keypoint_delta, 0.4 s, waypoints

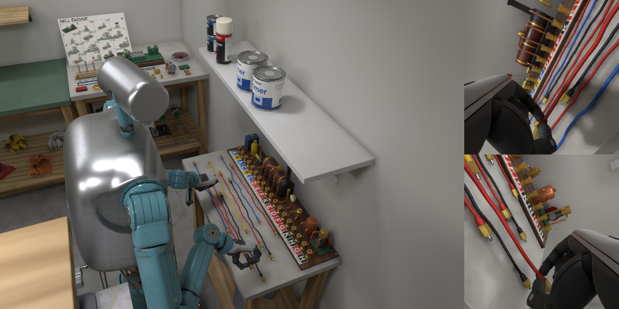R 98 1078 667, 32 89 -32, 90 -18 39, 0, tips 18 35 106, 19 56 107, 6 45 65. L -74 1079 1047, -3 89 44, -89 18 -43, 0, tips 18 -35 106, 19 -56 107, 7 -45 65. Base. Camera 1131, 2 65 76, 100 -3 0

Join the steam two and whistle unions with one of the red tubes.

R500488500517498506524492509t500502499i500498499m500500500 L501487500517499507524492510t500497498i501503498m500500500 B500501500
